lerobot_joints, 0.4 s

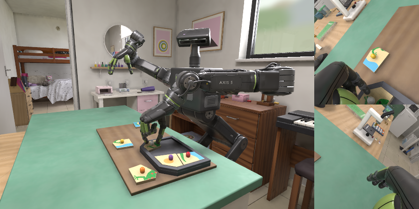R joints 123 46 -79 114 -90 99 -112, 418 -157 1054, 0 0 -100, 100 0 0, 96, tips 15 -12 123, 21 106 124, 4 106 125, -13 107 122, -28 104 102. L joints 113 73 -111 103 97 -51 0, 499 328 847, 1 -1 -100, -87 49 -1, 12, tips 15 -28 125, 15 -65 126, 6 -44 67, -10 -41 60, -22 -41 54. Torso joints 249. Camera 777 807 1083, -51 -83 -20, -85 52 1
{"right_j1.pos": 122.6, "right_j2.pos": 45.8, "right_j3.pos": -78.9, "right_j4.pos": 113.7, "right_j5.pos": -89.6, "right_j6.pos": 98.5, "right_j7.pos": -112.4, "right_grip.pos": 100, "right_thumb_x.pos": 15.0, "right_thumb_y.pos": -12.0, "right_thumb_z.pos": 123.1, "right_index_x.pos": 21.1, "right_index_y.pos": 105.6, "right_index_z.pos": 124.2, "right_middle_x.pos": 4.0, "right_middle_y.pos": 106.3, "right_middle_z.pos": 125.3, "right_ring_x.pos": -12.5, "right_ring_y.pos": 106.7, "right_ring_z.pos": 121.6, "right_little_x.pos": -28.1, "right_little_y.pos": 104.3, "right_little_z.pos": 102.2, "left_j1.pos": 112.8, "left_j2.pos": 72.6, "left_j3.pos": -111.3, "left_j4.pos": 102.8, "left_j5.pos": 96.9, "left_j6.pos": -51.4, "left_j7.pos": -0.4, "left_grip.pos": 12, "left_thumb_x.pos": 15.0, "left_thumb_y.pos": -28.1, "left_thumb_z.pos": 124.9, "left_index_x.pos": 15.0, "left_index_y.pos": -65.3, "left_index_z.pos": 125.7, "left_middle_x.pos": 6.5, "left_middle_y.pos": -44.0, "left_middle_z.pos": 67.0, "left_ring_x.pos": -9.8, "left_ring_y.pos": -41.4, "left_ring_z.pos": 60.2, "left_little_x.pos": -22.0, "left_little_y.pos": -40.6, "left_little_z.pos": 54.1, "t1.pos": 248.9}

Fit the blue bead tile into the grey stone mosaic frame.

{"right_j1.pos": 122.6, "right_j2.pos": 45.8, "right_j3.pos": -79.0, "right_j4.pos": 113.8, "right_j5.pos": -89.7, "right_j6.pos": 98.5, "right_j7.pos": -112.3, "right_grip.pos": 100, "right_thumb_x.pos": 14.9, "right_thumb_y.pos": -12.0, "right_thumb_z.pos": 123.1, "right_index_x.pos": 21.1, "right_index_y.pos": 105.6, "right_index_z.pos": 124.3, "right_middle_x.pos": 3.9, "right_middle_y.pos": 106.3, "right_middle_z.pos": 125.3, "right_ring_x.pos": -12.6, "right_ring_y.pos": 106.7, "right_ring_z.pos": 121.6, "right_little_x.pos": -28.2, "right_little_y.pos": 104.3, "right_little_z.pos": 102.2, "left_j1.pos": 115.5, "left_j2.pos": 70.6, "left_j3.pos": -110.9, "left_j4.pos": 103.4, "left_j5.pos": 103.3, "left_j6.pos": -54.1, "left_j7.pos": -8.0, "left_grip.pos": 17, "left_thumb_x.pos": 15.0, "left_thumb_y.pos": -24.6, "left_thumb_z.pos": 125.0, "left_index_x.pos": 14.7, "left_index_y.pos": -68.9, "left_index_z.pos": 125.8, "left_middle_x.pos": 6.5, "left_middle_y.pos": -44.0, "left_middle_z.pos": 70.2, "left_ring_x.pos": -9.8, "left_ring_y.pos": -40.0, "left_ring_z.pos": 63.9, "left_little_x.pos": -22.0, "left_little_y.pos": -40.5, "left_little_z.pos": 57.5, "t1.pos": 249.5}
